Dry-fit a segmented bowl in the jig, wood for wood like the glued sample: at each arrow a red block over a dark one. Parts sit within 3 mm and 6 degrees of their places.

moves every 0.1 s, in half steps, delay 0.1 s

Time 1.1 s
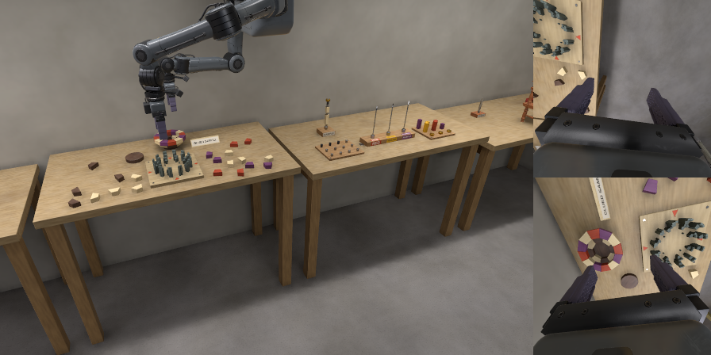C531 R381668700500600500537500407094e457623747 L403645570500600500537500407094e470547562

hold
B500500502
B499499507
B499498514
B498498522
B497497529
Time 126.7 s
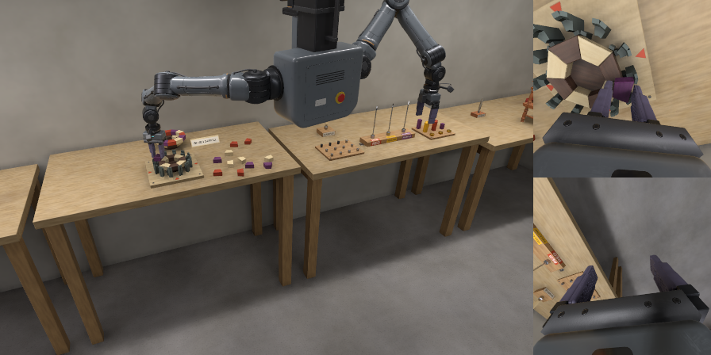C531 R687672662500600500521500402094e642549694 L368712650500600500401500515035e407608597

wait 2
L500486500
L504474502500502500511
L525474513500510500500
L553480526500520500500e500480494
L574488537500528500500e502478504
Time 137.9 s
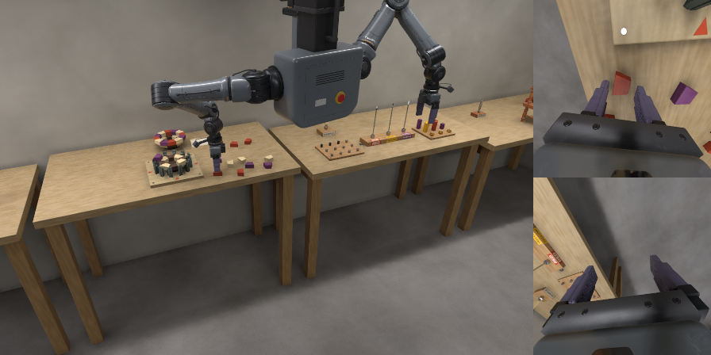C531 R687672662500600500521500402094e642549694 L441722638500600500488500599046e407614586

L500522498
L502514500
L500506500
L498502500
hold
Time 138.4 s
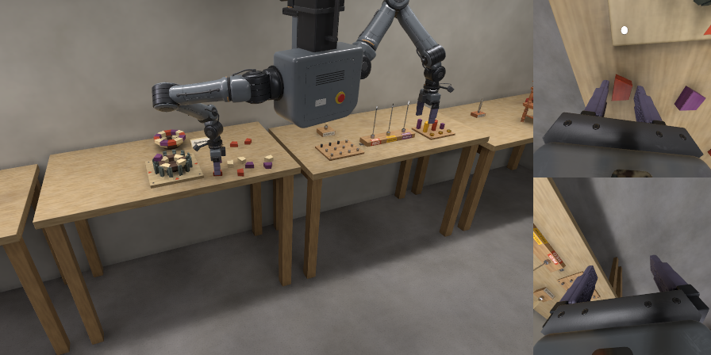C531 R687672662500600500521500402094e642549694 L441727638500600500488500599046e407616587

L500500500500500500475
hold
hold
hold
hold
hold
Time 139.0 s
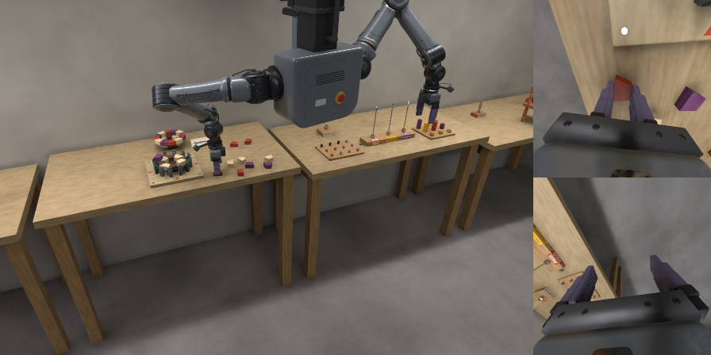C531 R687672662500600500521500402094e642549694 L440727638500600500488500599029e407616587

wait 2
L500486500
L500470500
L494450500500498500500
L486434497500494498500
L464424494500492500500
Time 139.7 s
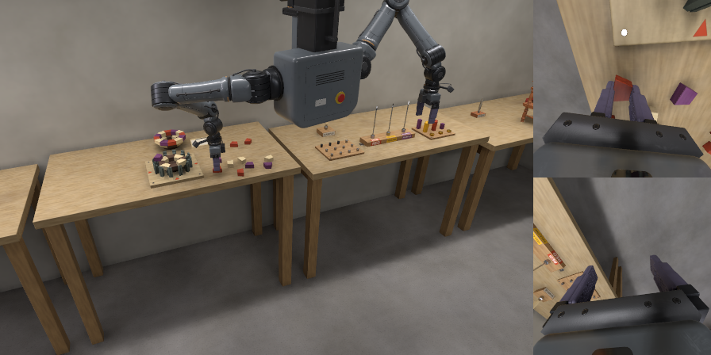C531 R687671662500600500521500402094e642549694 L440718638500600500486500599029e407611582

L444426492500490500500
L424442491500488500500
L410460488498490500500
L404478488498490500500
L400490488500490500500
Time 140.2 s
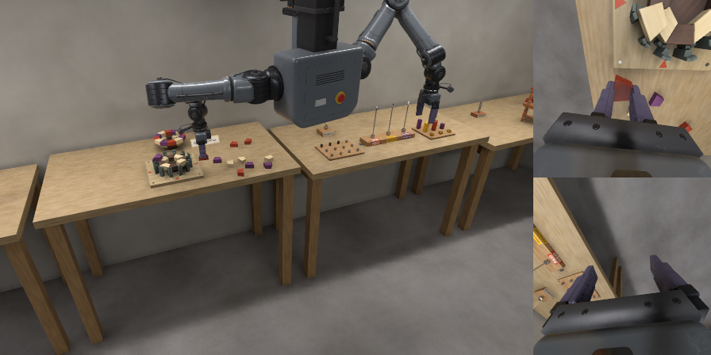C531 R687672662500600500521500402094e642549694 L420702636500600500477500597029e409607568

L401498486500490500500
Re498500500 L407500486500490502500e502494492
L418502490500490502500e500492502
L434504493500490502500
L456512494500492502500
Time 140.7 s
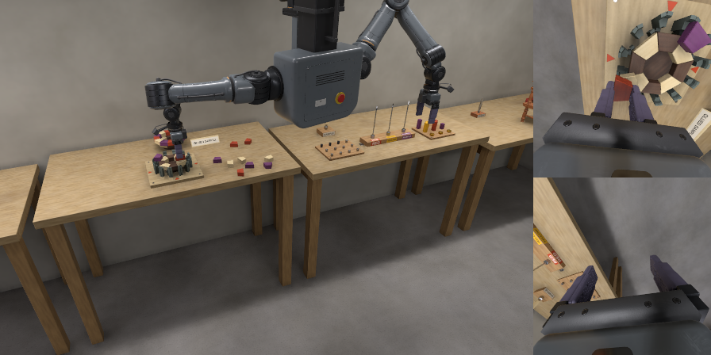C531 R687672662500600500521500402094e642549694 L395702632500600500467500594029e409606566

L476516495500494500500
L490514498500496500500
L498510500
hold
hold
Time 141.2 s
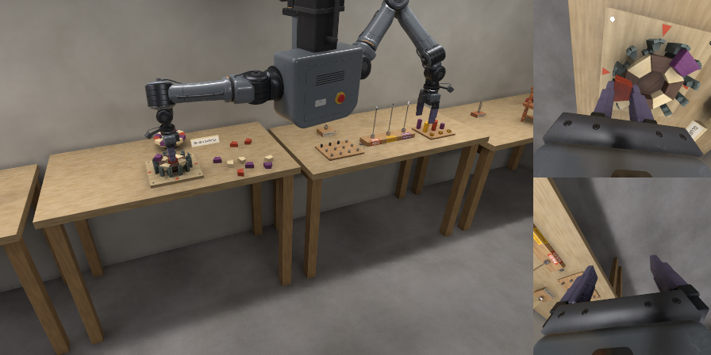C531 R687672662500600500521500402094e642549694 L390705631500600500463500593029e409607567

hold
L500508502
L502518502
L502524500
L502524500
